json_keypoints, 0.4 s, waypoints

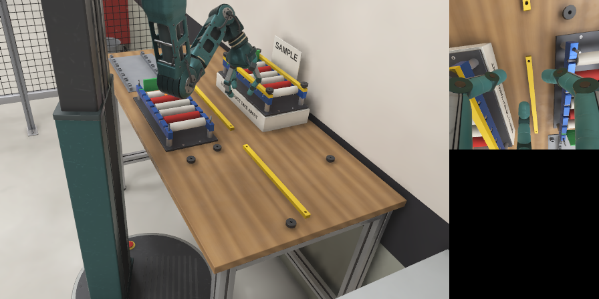R 317 230 152, 1 0 -100, -96 27 -1, 58, tips 0 -37 153, 32 19 153, -33 19 152. Base. Camera 124 -974 756, 11 81 -57, 99 -9 7
{"arm": {"points": [316.0, 230.2, 272.0, 354.3, 219.4, 152.3, 279.1, 240.8, 151.8], "thumb": [0.0, -37.4, 152.6], "index": [32.1, 18.5, 152.6], "middle": [-32.6, 18.8, 152.2]}, "base": [0.0, 0.0, 0.000]}

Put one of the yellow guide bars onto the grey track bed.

{"arm": {"points": [317.8, 229.3, 272.0, 355.3, 218.7, 152.0, 280.0, 239.8, 152.1], "thumb": [0.0, -39.0, 153.4], "index": [32.2, 18.2, 152.6], "middle": [-32.9, 18.9, 152.3]}, "base": [0.6, 0.0, 0.111]}
